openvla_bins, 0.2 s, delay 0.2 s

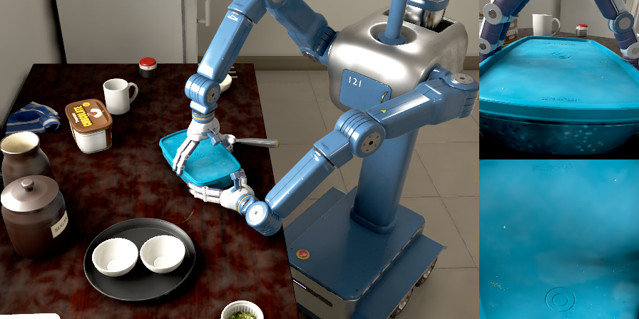R -101 4 1589, -2 79 61, -83 32 -45, 126, tips 0 -87 138, 12 85 139, -12 86 139. L -67 56 1561, -54 -39 74, 84 -32 45, 126, tips 0 77 144, 12 -77 145, -12 -73 147. Camera 1020, 3 -79 -61

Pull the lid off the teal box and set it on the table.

128 122 123 128 128 128 255 128 128 128 128 128 128 128 128 128 128 128 128 128 128 128 241 128 128 128 128 128 128 128 128 128
